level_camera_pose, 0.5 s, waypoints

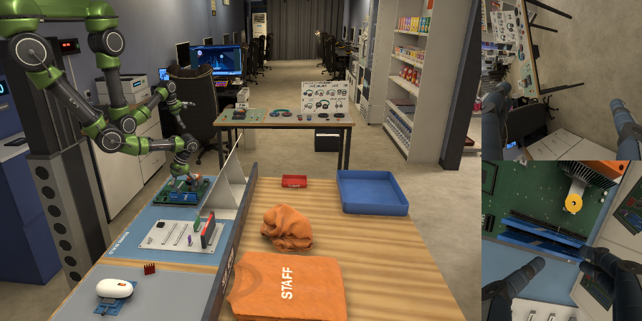R -297 723 1361, 13 99 7, 95 -14 28, 45, tips 0 -31 145, 12 31 147, -12 31 147. L -345 502 1894, 45 62 65, -35 78 -51, 126, tips 0 75 145, 12 -74 147, -12 -74 147. Base. Camera 1624, -2 39 92, 100 5 0
R426681590513599507595486528045t500500500i500500500m500500500 L414625723545562565465578449126t500500500i500500500m500500500 B500500500

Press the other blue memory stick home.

R428680590509600499599491488045 L414625723545563564464578448126 B500501500
